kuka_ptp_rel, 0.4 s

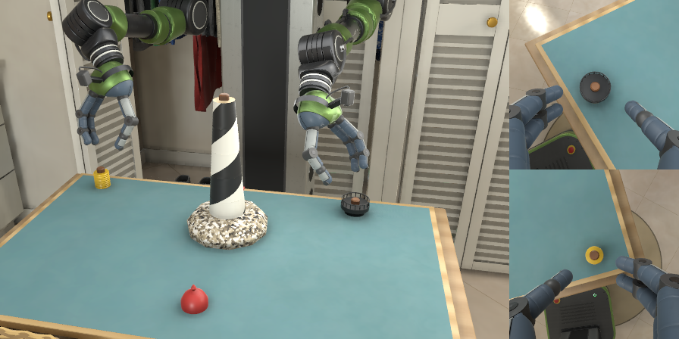R joints 7 -23 124 41 -85 81, 393 -186 104, 35 -2 -94, -6 -100 0, 49, tips 0 -34 145, 12 33 146, -12 33 146. L joints -8 -39 125 -15 -37 152, 339 279 85, 29 50 -82, 86 -51 0, 72, tips 0 45 145, 12 -44 147, -12 -44 147. Torso joints 674. Base. Camera 1209 408 499, -85 -29 -43, -32 95 0

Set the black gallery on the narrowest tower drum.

R: PTP_REL {A1 0.11, A2 0.03, A3 -0.22, A4 0.19, A5 0.42, A6 0.17}
R: GRIP(49.7)
L: GRIP(71.7)
